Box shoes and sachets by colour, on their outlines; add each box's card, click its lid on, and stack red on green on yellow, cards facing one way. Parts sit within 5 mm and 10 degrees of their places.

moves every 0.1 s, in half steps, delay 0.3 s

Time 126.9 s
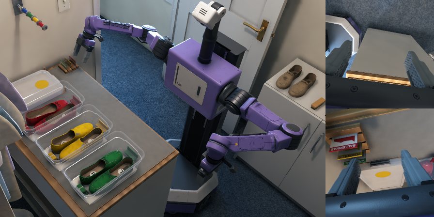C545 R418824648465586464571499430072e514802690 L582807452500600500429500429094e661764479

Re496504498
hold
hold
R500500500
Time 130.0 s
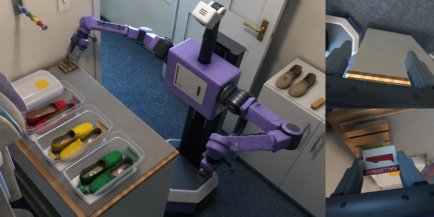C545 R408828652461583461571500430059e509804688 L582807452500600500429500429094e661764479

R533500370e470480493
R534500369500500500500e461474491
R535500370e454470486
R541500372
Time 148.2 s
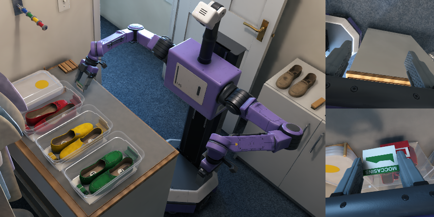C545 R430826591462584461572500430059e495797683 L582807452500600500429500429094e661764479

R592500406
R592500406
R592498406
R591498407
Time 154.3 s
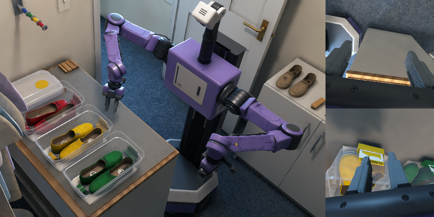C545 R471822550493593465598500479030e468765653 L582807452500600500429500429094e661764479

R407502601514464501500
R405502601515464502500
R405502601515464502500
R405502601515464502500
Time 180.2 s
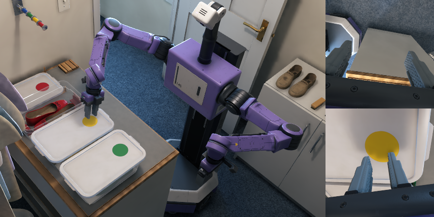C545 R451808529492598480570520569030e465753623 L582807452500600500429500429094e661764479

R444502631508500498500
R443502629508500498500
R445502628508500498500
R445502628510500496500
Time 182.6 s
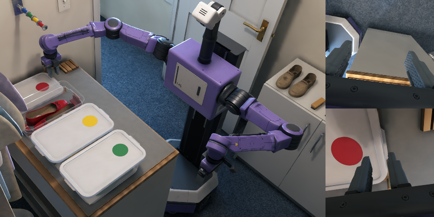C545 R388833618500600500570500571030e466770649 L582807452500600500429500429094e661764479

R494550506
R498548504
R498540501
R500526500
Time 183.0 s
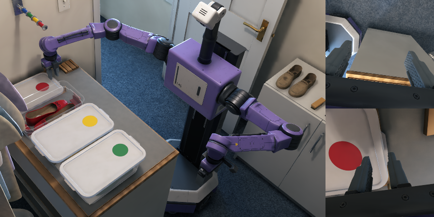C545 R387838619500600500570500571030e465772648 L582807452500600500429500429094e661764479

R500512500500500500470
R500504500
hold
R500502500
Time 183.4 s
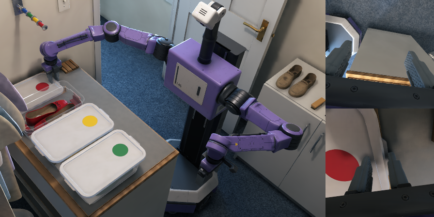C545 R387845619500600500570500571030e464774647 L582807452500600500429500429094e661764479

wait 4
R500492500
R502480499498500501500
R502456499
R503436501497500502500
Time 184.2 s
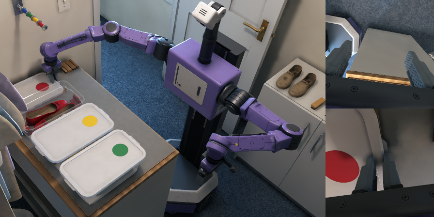C545 R387845619500600500570500571016e464774647 L582807452500600500429500429094e661764479

R504420502
R507412507
R513400513
R520392518
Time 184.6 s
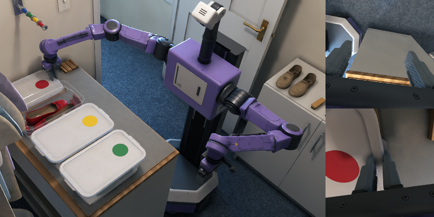C545 R387839619500600500570501571016e465772649 L582807452500600500429500429094e661764479

R530390514e516488534
R539398499
R554430462
R568466423
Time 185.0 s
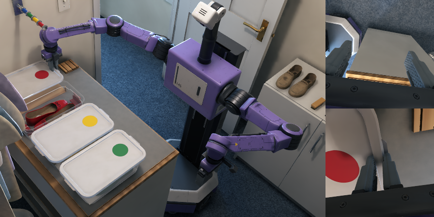C545 R389822621499600499570501571016e467767653 L582807452500600500429500429094e661764479

R578492398
R582502389
R582506389
R580508390
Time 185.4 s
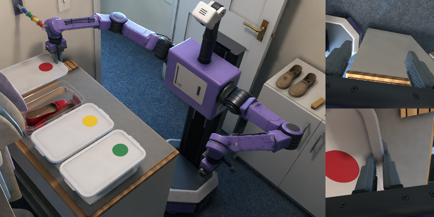C545 R398808616499600499571502571016e470766658 L582807453500600500429500429094e661764479

R575512393
R571518398
R561522411e489492471
R549520427
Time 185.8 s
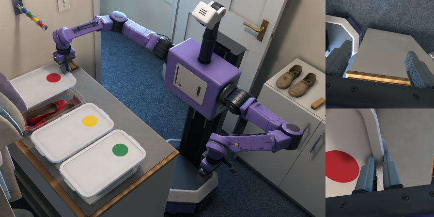C545 R412809597499600500571501571016e470765657 L582807452500600500429500429094e661764479

R531514455
hold
hold
R500500500498500501500
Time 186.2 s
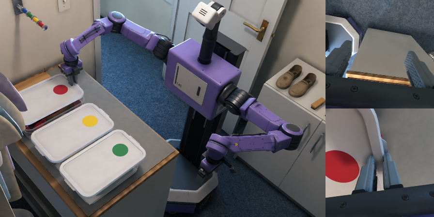C545 R423812580499600500571501571016e468762652 L582808452500600500429500429094e661764479

hold
hold
R500506500502500499500
R500512500505500497500
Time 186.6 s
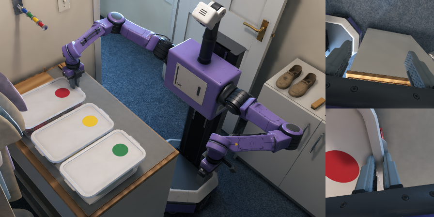C545 R425813578499600499571501571016e467762651 L582807452500600500429500429094e661764479

R500514500507500496500
R500512500
R500508500502498499500
hold
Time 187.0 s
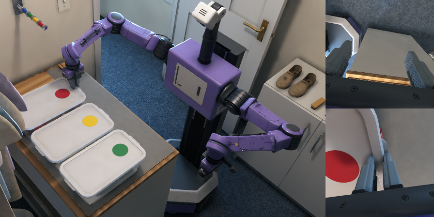C545 R425815578501600501570499571016e467762650 L582807452500600500429500429094e661764479

R501500502500500500500
R501500502500502500500
R504502502498502501500
R504506502497500502500
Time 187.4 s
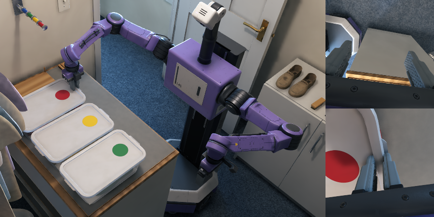C545 R425816578502600502570497571016e467762649 L582807452500600500429500429094e661764479

R502508503
R501506502497500502500
hold
hold
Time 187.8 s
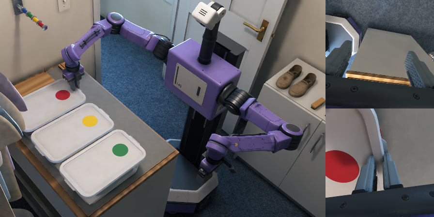C545 R425817578501600501571499571016e467762650 L582807452500600500429500429094e661764479

hold
hold
hold
hold
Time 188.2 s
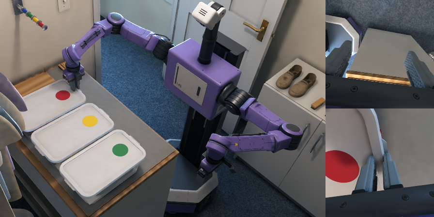C545 R425817578500600500571500571016e467763651 L582807452500600500429500429094e661764479

R501498502500500500510
hold
hold
R499498498
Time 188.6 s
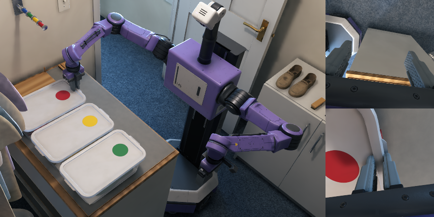C545 R425817578500600500571500571018e467763651 L582807452500600500429500429094e661764479

R494484494
R486472485499500503474
R462472460499500506500
R436480434496500509500
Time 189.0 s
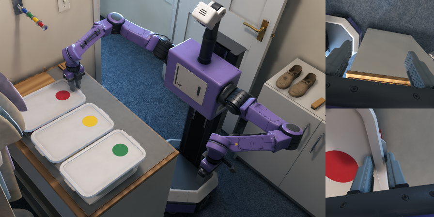C545 R425817578500600500571500571026e467763651 L582807452500600500429500429094e661764479

R416488413495500510500e479486398
R408494404493500511500
R405500403491500512500
R409506408492498514500
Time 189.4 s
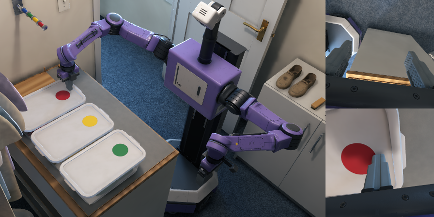C545 R417812571497600499571503571000e466759643 L582807453500600500429500429094e661764479

R426518426494498513500
R449530447495500510500
R472534470
R487528490
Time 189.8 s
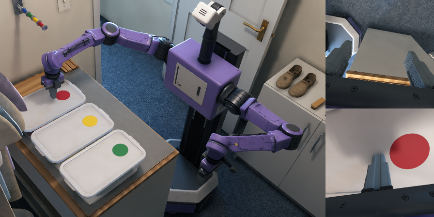C545 R401813554491599495570510571000e463759621 L582807452500600500429500429094e661764479

R494522499
R498522501
R498528501
R498536501
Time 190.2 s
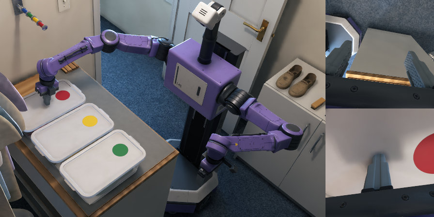C545 R396817549487599493570514570000e464763611 L582807452500600500429500429094e661764479

R498542501
R498548501
hold
hold
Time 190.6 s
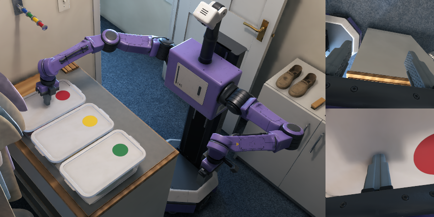C545 R396817549486599492569516570000e463763611 L583807453500600500429500429094e661764479

hold
hold
R498518501503500498500 L471486506493502507460e498510497
R503486501500500500500e499490517 L448472515484506517460
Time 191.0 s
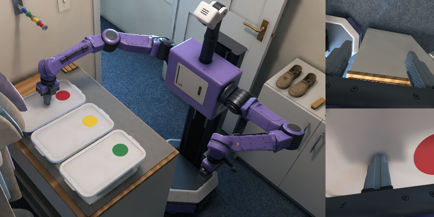C545 R396818549486599491569517570000e463763611 L583807453499600500429500430094e661764479

R518446498493500507500e500470554 L429460525477508524460
R541406494483500518500e502458588 L426452532471510529460
R572394487475498525500e506458609 L426446536470510532461
R595408475470498528500 L427444538470510535500
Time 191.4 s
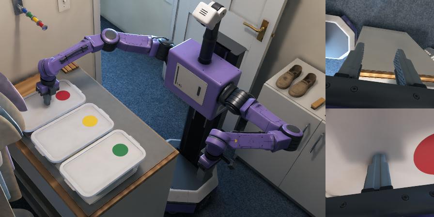C545 R396817549486599491569516570000e463763613 L577805454494600494428491431041e661765478

R607428465468498529500 L420446535473510536500
R613442459467498527500 L418448534473510536500
R617446457467498527500 L418446534473512536500
R619444457468498529500e512498547 L421444536473512536500
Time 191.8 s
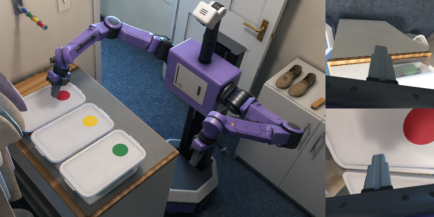C545 R409799546471593476565537566000e464756630 L564795461474594477428466439000e660762478

R619444457468498529500 L423442538474510537500
R618444458468498529500 L423442538475510536500
R618444458467498527500 L420442538475510536500
R619442460468500529500 L420442538475512536500
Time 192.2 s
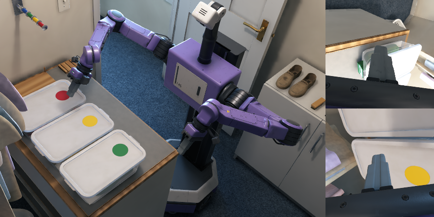C545 R430789538455579459555561557000e467754642 L550785467454581465435442452000e658757478

R619442460468500529500e507468477 L423442538475510539500
R619440460468498529500e509460461 L424440540475510539500
R620442459468498529500e512452450 L424440540477512540500
R617442461468498529500e519442439 L424440540479512539500
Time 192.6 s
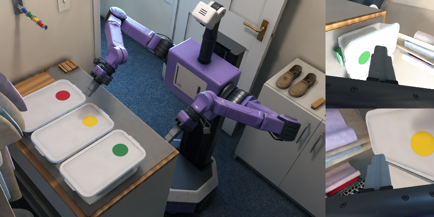C545 R451779531443560445542580543000e469751644 L535775474435563457447423466000e653751478

R601450466472500524500e522444437 L430446536480510536500
R580458474478500518500 L442454531484508531500
R547476485486500511500 L461470521489506521500
R522490494
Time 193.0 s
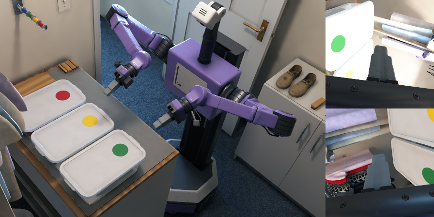C545 R472768524434537435526593527000e471742636 L522765481420540455465408480000e646744478

L495494503
R500500500
hold
B499500500
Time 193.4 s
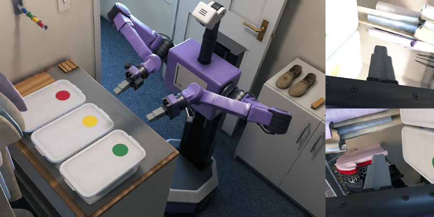C545 R480764521432527432520596519000e474736629 L516760484415528455475404487000e640741478

B490500501
B476500501
B464500502
B461500503
B468500503
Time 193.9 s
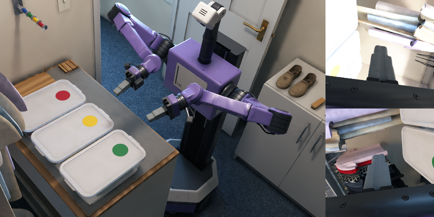C545 R481765521432528432520596519000e475736630 L516760484415528455475404487000e641741479

B483500502
hold
hold
hold
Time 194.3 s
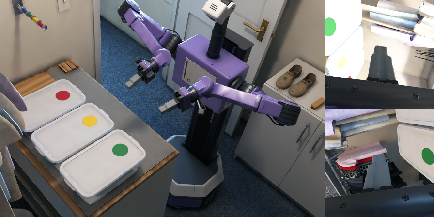C545 R494763533432527432519596519000e486736640 L529759497415527455476404487000e653741490

hold
hold
hold
hold
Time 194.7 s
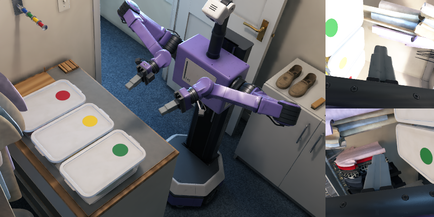C545 R492765532432528432520596520000e486736640 L528760495416528455475404486000e654741490

hold
hold
hold
R501502502 L501502502
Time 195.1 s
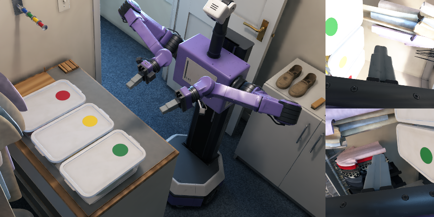C545 R493764533432528432520596519000e486736640 L529760496415528455475404487000e654741490

R500512500e500512500 L500512500e500512500
R499526498e500526500 L499526498e500526500
R500542500e500542500 L500542500e500542500
R500556500e499550498 L500556500e499550498
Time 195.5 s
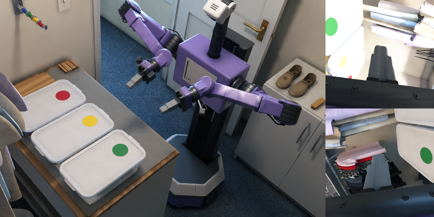C545 R493764533432527432520596519000e486736640 L529759496415528455476404487000e654741490

R500562500e499552498 L500562500e499554498
R500560500e499552498 L500560500e499554498
R500554500e500552500 L500554500e500552500
R500552500e500552500 L500552500e500552500
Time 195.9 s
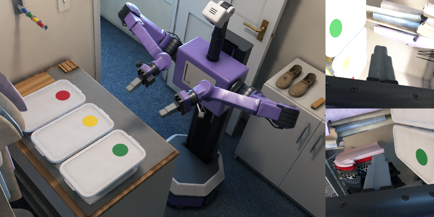C545 R493771533432527432520596519000e486742640 L529766496415528455475404487000e653747490

R500550500e500552500 L500550500e500552500
R500550500e500552500 L500550500e500552500
R500548500e500552500 L500550500e500550500
R500548500e500550500 L500548500e500550500
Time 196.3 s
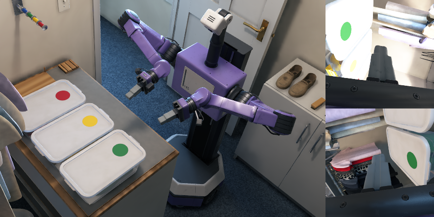C545 R493781533432527432520596519000e486751640 L529777496415528455476404487000e653757490

R500542500e501548502 L500542500e501548502
R500530500e502540503 L500528500e502540503
hold
hold
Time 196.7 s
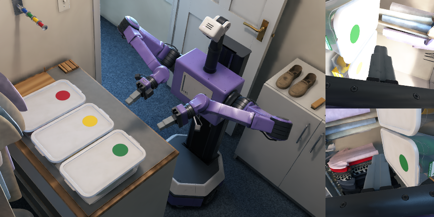C545 R493790533432527432520596519000e486760640 L529786496415528455476404487000e653766490

L501500502
hold
hold
hold
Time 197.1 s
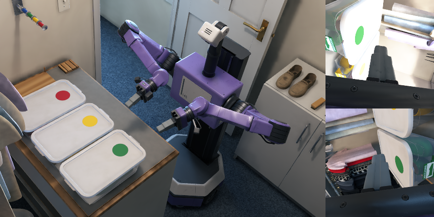C545 R493794532432528432520596519000e486766640 L529789496415528455476404487000e654771491

R501508497498500501536 L497522488496494505536
R501516494496502505500 L496546474493486511500
R501524490494502506500 L494574459490478518500
R501526490494502506500 L495590449486472523500
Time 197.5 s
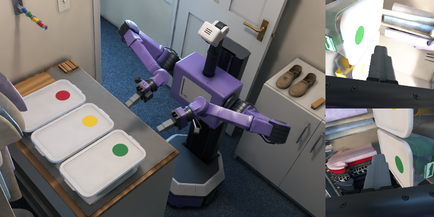C545 R493794532432527432520596519000e486766640 L529789496415528455475404487000e654771490

R501526490494502506500 L494598445484470524500
R501524490494502506500 L491596447481470523500
R499524491494502506500 L478582448484476519500e412544472
R499524491494502506500 L464562449487482513500e420540481
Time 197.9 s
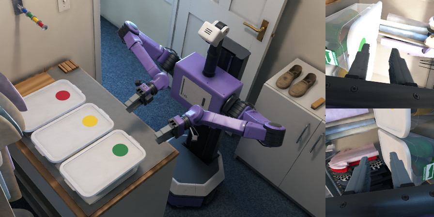C545 R493797531431523432517597516036e486766637 L528800489419517443486402490036e647774487

R499524491494502506500 L456536454493490507500
R501524490494502506500 L452518459
R502522492494502506500 L452504464
R502524492496502505500 L450500465
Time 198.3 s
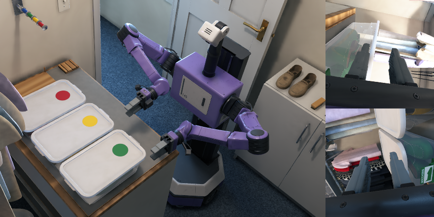C545 R493802529429518432513598513036e486766632 L524815480428502431499400499036e632781482

R501524490494502506500 L451498467
R499524491494502506500 L456500471
R499524491494502506500 L472500482
R502524492495502508500 L488500491500500500464
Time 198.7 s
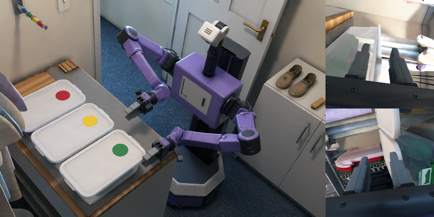C545 R493806528428514432510599509036e486767627 L516818473430500429500400500036e624782482

R502524492495502508500e498516466
R504524491494502506500 L499500498
R501524490496502505500
R501524490496502505500
